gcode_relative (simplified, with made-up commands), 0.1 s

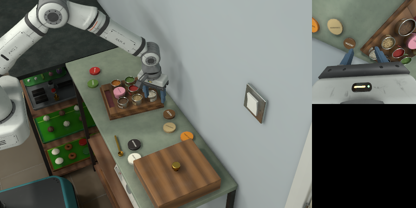R 676 -117 82, 5 5 -100, -68 73 0, 64. Base. Camera 319 -1281 1186, 22 70 -68, 94 -33 -4

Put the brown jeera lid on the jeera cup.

G91 G1 X12.6 Y-12.1 Z-7.6 A0.5 B-0.4 C0.0 S64.3
